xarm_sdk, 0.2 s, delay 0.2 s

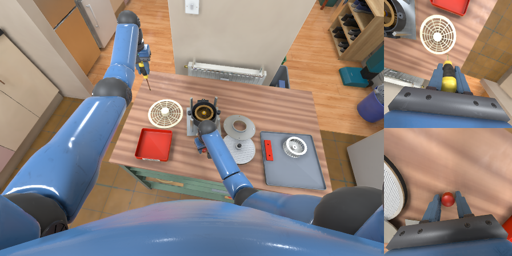R 447 -71 13, -1 0 -100, -36 93 0, 37. L 738 214 290, 0 0 -100, 1 100 0, 27. Base. Head -1 61. Camera 97 -1 873, 49 -1 -87, -2 -100 0
right.set_servo_cartesian([446.9, -71.0, 12.9, 180.0, -0.4, -158.8])
right.set_gripper_position(334)
left.set_servo_cartesian([738.0, 214.0, 289.8, -179.9, 0.0, 179.2])
left.set_gripper_position(242)
base.move(0.0, 0.0, 0.0)
head.move(-1.1, 60.8)

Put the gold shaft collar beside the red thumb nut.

right.set_servo_cartesian([447.1, -71.0, 24.8, 180.0, -0.3, -158.8])
right.set_gripper_position(366)
left.set_servo_cartesian([737.7, 214.2, 290.1, -179.9, 0.0, 179.2])
left.set_gripper_position(3)
base.move(0.1, -0.1, 0.0)
